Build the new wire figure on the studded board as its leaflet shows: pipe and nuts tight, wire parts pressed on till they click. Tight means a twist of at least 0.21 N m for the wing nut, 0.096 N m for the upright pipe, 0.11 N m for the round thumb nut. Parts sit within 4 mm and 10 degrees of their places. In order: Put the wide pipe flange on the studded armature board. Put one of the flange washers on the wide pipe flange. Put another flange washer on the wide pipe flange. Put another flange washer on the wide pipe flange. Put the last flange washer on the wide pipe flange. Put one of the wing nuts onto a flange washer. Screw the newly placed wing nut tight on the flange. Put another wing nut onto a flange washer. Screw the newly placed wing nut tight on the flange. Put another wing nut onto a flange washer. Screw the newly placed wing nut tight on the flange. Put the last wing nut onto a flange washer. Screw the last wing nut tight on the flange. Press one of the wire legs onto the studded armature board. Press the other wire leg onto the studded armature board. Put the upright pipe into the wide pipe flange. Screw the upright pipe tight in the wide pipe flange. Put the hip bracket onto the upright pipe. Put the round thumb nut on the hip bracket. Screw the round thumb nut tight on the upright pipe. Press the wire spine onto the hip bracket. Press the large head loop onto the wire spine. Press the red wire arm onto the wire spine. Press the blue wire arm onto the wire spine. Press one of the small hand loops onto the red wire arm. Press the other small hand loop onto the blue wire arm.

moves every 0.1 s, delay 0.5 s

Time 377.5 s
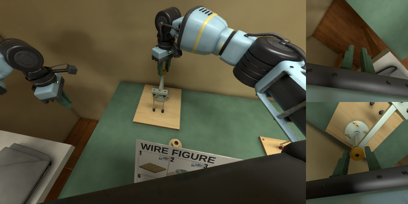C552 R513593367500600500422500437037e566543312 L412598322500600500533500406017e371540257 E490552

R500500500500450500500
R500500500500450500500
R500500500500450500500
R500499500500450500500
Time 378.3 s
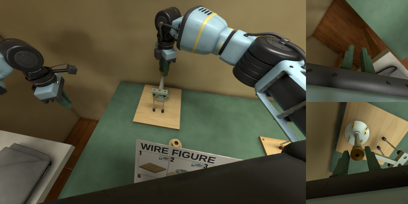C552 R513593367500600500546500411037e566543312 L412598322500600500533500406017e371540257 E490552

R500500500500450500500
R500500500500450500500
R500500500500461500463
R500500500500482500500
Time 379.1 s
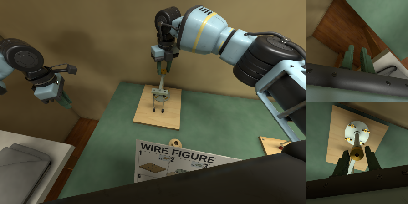C552 R512592367500600500590500543037e566543312 L412598322500600500533500406017e371540257 E490552

R500501500500546500500
R500501500500550500500
R500501500500550500500
R500501500500550500500e499497501
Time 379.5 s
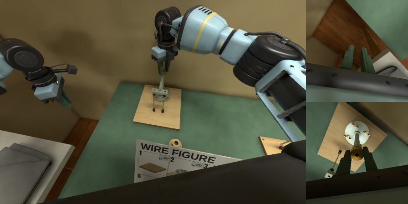C552 R512592367500600500582500557028e566543312 L412598322500600500533500406017e371540257 E490552

R500501500500550500500
R500501500500550500500
R500501500500550500500
R500501500500550500500
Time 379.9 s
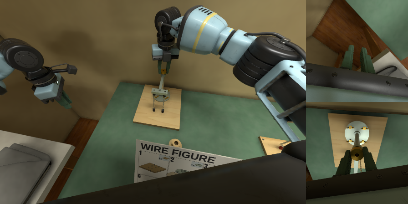C552 R512592367500600500600500500027e566543312 L412598322500600500533500406017e371540257 E490552

R500501500500550500500
R500501500500550500500
R500501500500550500500
R500501501500550500500
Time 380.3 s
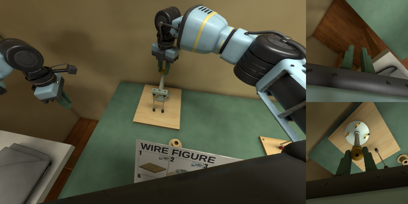C552 R513592367500600500572500431027e566542312 L412598322500600500533500406017e371540257 E490552

R500501501500550500500
R500501501500550500500
R500501501500539500500
R500501501500519500500
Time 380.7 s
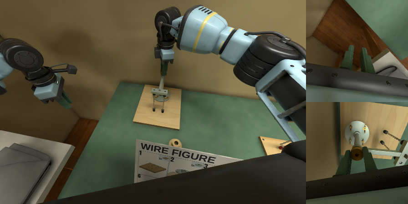C552 R513592367500600500504500400027e566543312 L412598322500600500533500406017e371540257 E490552

hold
hold
R500501501500500500510
hold
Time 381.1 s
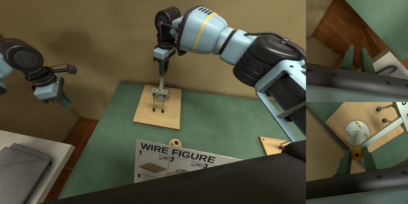C552 R513592367500600500434500425027e566543312 L412598322500600500533500406017e371540257 E490552

hold
hold
R500499500500496500500
R500499500500478500500
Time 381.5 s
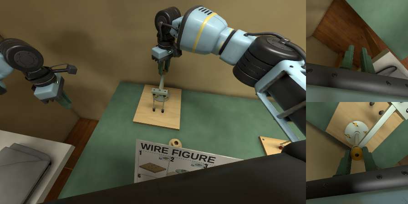C552 R513592367500600500422500438027e566543312 L412598322500600500533500406017e371540257 E490552

R500500500500459500500
R500500500500451500500
R500500500500450501500
R500499500500450501500
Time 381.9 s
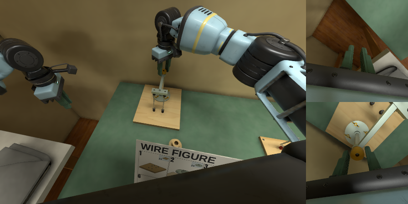C552 R513593367500600500422500438037e566543312 L412598322500600500533500406017e371540257 E490552

R500500500500450500500
R500500500500450500500
R500500500500450500500
R500499500500450500500
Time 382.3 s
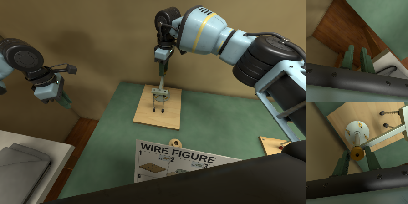C552 R513593367501600500463500407037e566543312 L412598322500600500533500406017e371540257 E490552

R500499500500450500500
R500500500500450500500
R500500500500450500500
R500500500500450500500
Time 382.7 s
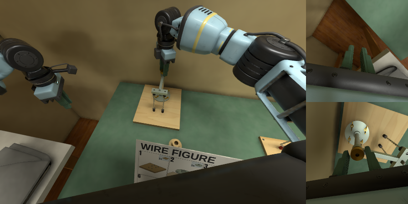C552 R512592367500600500537500407037e566543312 L412598322500600500533500406017e371540257 E490552

R500500500500450500500
R500500500500450501500
R500500500500454501463
R500500500500471500500
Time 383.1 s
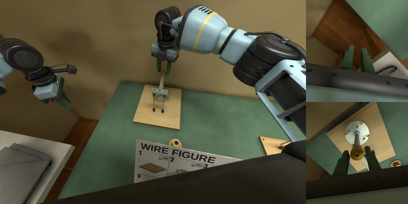C552 R513592367500600500591500459037e566543312 L412598322500600500533500406017e371540257 E490552

hold
hold
R500500500500503500500
R500501500500521500500
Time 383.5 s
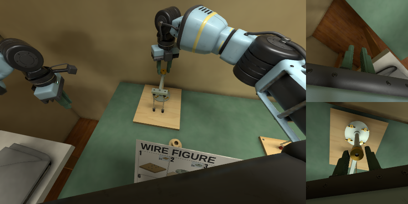C552 R513592367500600500594500534037e566543312 L412598322500600500533500406017e371540257 E490552

R500501500500540500500
R500501500500549500500
R500501500500550500500
R500501500500550500500
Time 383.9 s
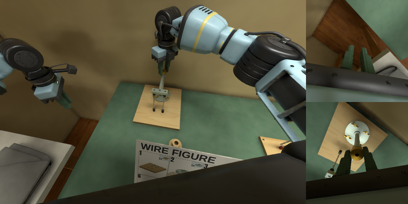C552 R512592367500600500582500557027e566543312 L412598322500600500533500406017e371540257 E490552

R500501500500550500500
R500501500499550500500e499497500
R500501500499550500500
R500501500500550500500
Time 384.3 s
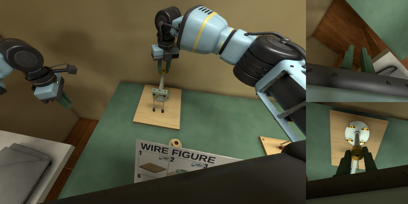C552 R512592367500600500600500510027e566543312 L412598322500600500533500406017e371540257 E490552

R500501500500551500500
R499501500499550500500
R499501500499550500500
R499501500500550500500
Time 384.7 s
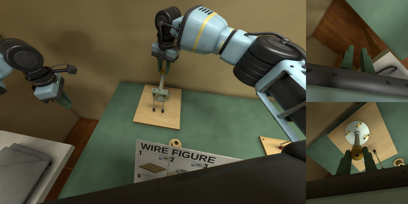C552 R513592367500600500578500438027e566542312 L412598322500600500533500406017e371540257 E490552

R499501500500550500500
R499501501500550500500
R499501501499547500500
R499501501500529500500
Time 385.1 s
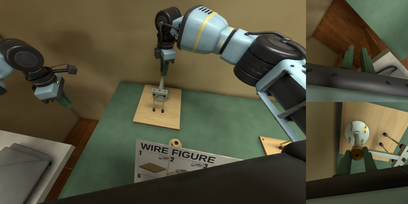C552 R513592367500600500513500401027e566542312 L412598322500600500533500406017e371540257 E490552

hold
hold
R500501501500500500500
hold
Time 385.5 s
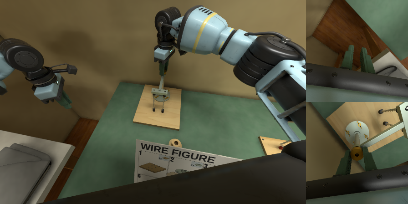C552 R513592367500600500441500419027e566543312 L412598322500600500533500406017e371540257 E490552

R500500500
hold
hold
hold
R500500501500500500510
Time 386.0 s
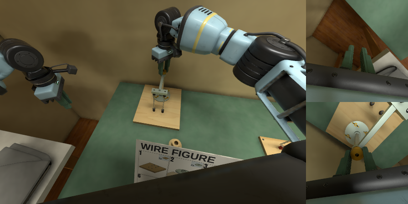C552 R513592367500600500422500438027e566543312 L412598322500600500533500406017e371540257 E490552

hold
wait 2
R500500500500498500500
R499500500500482500500
R499501500500463500500
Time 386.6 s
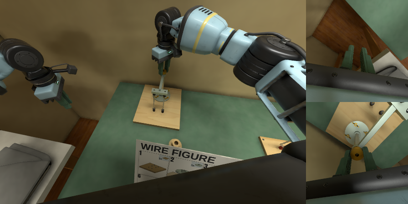C552 R513592367500600500422500438034e566543312 L412598322500600500533500406017e371540257 E490552

R500501500500452500500
R500500500500450500500
R500499500500450501500
R500499500500450501500
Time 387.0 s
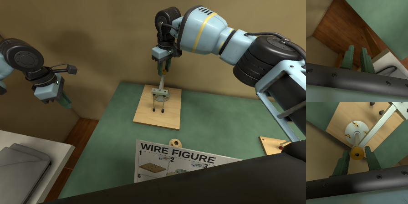C552 R513592367500600500423500437037e566543312 L412598322500600500533500406017e371540257 E490552

R501500500500449500500
R500500500500450500500
R500500500500450500500
R500500500500450500500
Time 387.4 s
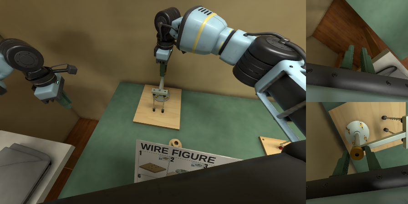C552 R512593367501600500477500403037e566543312 L412598322500600500533500406017e371540257 E490552

R500500500500450500500
R500500500500450500500
R500500500500450500500
R500500500500450500500
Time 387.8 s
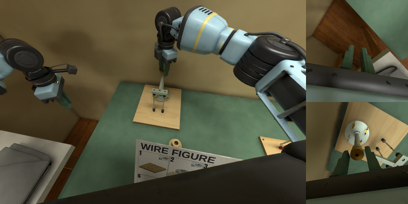C552 R513593367500600500551500414037e566543312 L412598322500600500533500406017e371540257 E490552

R500499500500450500500
R500499500500451500463
R500500500500467500500
R500501500500487500500
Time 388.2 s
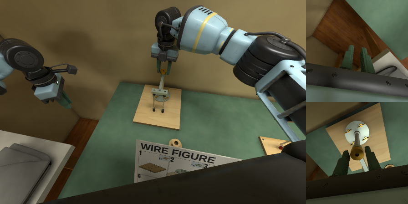C552 R512593367500600500596500474037e566543312 L412598322500600500533500406017e371540257 E490552

hold
R500501500500502500500
R500501500500518500500
R500501500500537500500
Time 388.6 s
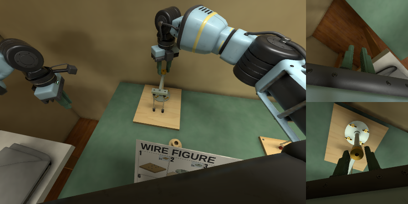C552 R512592367500600500588500547029e566542312 L412598322500600500533500406017e371540257 E490552

R500501500500547500500
R500501500500550500500
R500501500500550500500
R500501500500550500500
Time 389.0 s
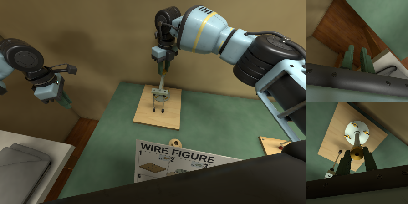C552 R512592367500600500583500556028e566543312 L412598322500600500533500406017e371540257 E490552

R500501500500550500500
R500502500500550500500
R500502500500551500500
R500502500500550500500
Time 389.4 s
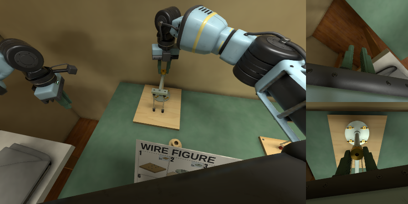C552 R512592367500600500600500495028e566543312 L412598322500600500533500406017e371540257 E490552

R500502500499550500500
R500502501499550500500
R499501500500550500500e500497500
R500501501500551500500
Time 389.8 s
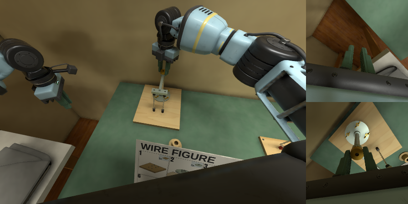C552 R513592367500600500568500427028e566543312 L412598322500600500533500406017e371540257 E490552

R500501501500550500500
R500501501500548500500
R500501501500533500500
hold
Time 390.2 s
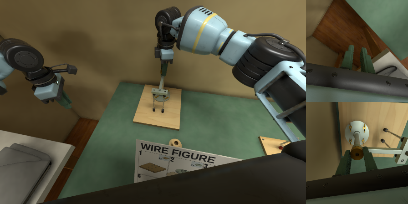C552 R513592367500600500498500400028e566544312 L412598322500600500533500406017e371540257 E490552

R500501500500502500500
hold
hold
R500501500500500500510
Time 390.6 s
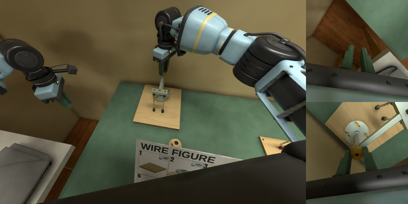C552 R512593367500600500430500429027e566543312 L412598322500600500533500406017e371540257 E490552

hold
R500500501500498500500
R500500500500483500500
R500500500500463500500
